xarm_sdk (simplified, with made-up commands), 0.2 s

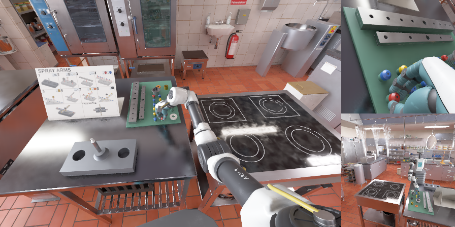R 642 -152 32, -4 -3 -100, 86 51 -5, 8, tips 15 36 124, 23 60 126, 5 58 125, -10 40 59, -21 40 54. Base. Head -17 44. Camera 74 -27 622, 69 -21 -69, -29 -96 0
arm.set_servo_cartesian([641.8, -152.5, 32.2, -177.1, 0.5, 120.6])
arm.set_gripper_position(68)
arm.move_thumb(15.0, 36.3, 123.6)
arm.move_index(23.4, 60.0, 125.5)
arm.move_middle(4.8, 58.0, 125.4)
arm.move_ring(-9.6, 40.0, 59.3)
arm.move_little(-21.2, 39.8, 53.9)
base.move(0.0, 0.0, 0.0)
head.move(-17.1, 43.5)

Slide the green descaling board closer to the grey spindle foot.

arm.set_servo_cartesian([613.3, -169.2, 31.5, -174.3, 0.3, 120.7])
arm.set_gripper_position(0)
arm.move_thumb(18.9, 65.3, 109.6)
arm.move_index(20.3, 40.9, 116.8)
arm.move_middle(5.1, 39.6, 115.9)
arm.move_ring(-9.6, 41.0, 57.3)
arm.move_little(-21.1, 40.7, 52.5)
base.move(0.0, 0.1, 0.0)
